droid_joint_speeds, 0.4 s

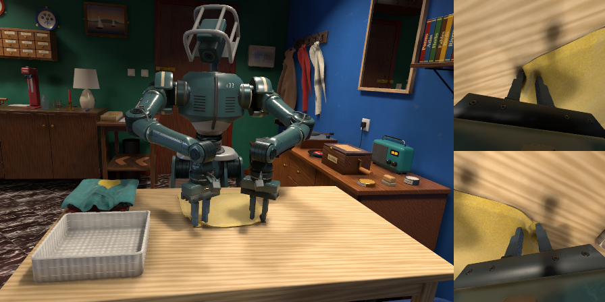R joints 73 14 -86 59 -104 82 -169, 564 -87 816, 1 -1 -100, 57 -82 1, 26. L joints 73 17 -85 64 -104 83 -165, 551 96 815, -1 0 -100, -54 -84 0, 26. Torso joints 382. Base. Camera 1381 -162 1229, -96 17 -23, 16 99 5

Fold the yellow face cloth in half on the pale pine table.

[0.00, -0.01, 0.00, 0.03, 0.00, 0.00, 0.05, 0.85, 0.00, 0.00, 0.00, 0.04, 0.00, 0.01, 0.03, 0.85, 0.000, 0.000, 0.000, 0.000]
